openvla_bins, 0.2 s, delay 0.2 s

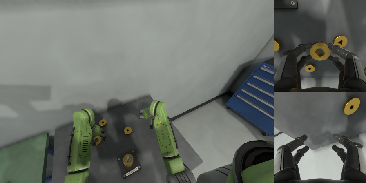R 70 170 771, -12 33 94, -99 -6 -11, 69, tips 18 -43 146, 18 43 146, -18 43 147, -18 -42 146. L -255 305 690, -1 73 69, -91 28 -31, 39, tips 19 27 145, 18 -28 145, -18 -28 145, -18 28 145. Base. Camera 792, 0 -73 -69

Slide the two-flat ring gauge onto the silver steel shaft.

128 128 128 128 128 128 142 128 128 128 128 128 128 128 128 128 128 128 128 164 129 109 127 158 157 48 128 128 128 128 128 128 128 128 128 128 128 128 128 128 128
